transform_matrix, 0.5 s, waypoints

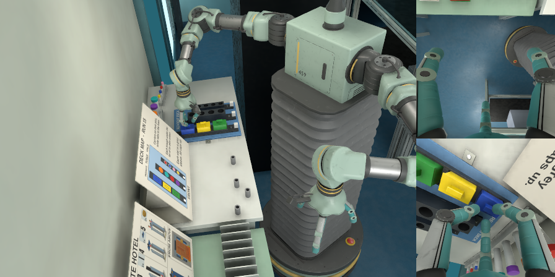R 398 -427 95, 0 -3 -100, 87 -49 1, 26, tips 0 -20 147, 19 11 146, -18 11 147. L 455 382 270, 0 0 -100, 0 -100 0, 142, tips 0 82 147, 71 -41 147, -71 -41 147. Base. Camera 962 723 1136, -36 -64 -67, -81 57 -11
right matrix: 0.495 0.869 0.000 0.398 0.868 -0.495 -0.029 -0.427 -0.025 0.015 -1.000 0.095; gripper: 0.026; thumb: 0.000 -0.020 0.147; index: 0.019 0.011 0.146; middle: -0.018 0.011 0.147
left matrix: 1.000 0.000 -0.002 0.455 0.000 -1.000 0.000 0.382 -0.002 0.000 -1.000 0.270; gripper: 0.142; thumb: 0.000 0.082 0.147; index: 0.071 -0.041 0.147; middle: -0.071 -0.041 0.147
base: 0.000 0.000 0.000

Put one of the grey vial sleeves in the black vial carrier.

right matrix: 0.137 0.991 0.001 0.369 0.991 -0.137 -0.007 -0.231 -0.007 0.002 -1.000 0.102; gripper: 0.029; thumb: 0.000 -0.022 0.147; index: 0.020 0.012 0.146; middle: -0.019 0.011 0.147
left matrix: 1.000 0.000 -0.002 0.456 0.000 -1.000 -0.001 0.382 -0.002 0.001 -1.000 0.270
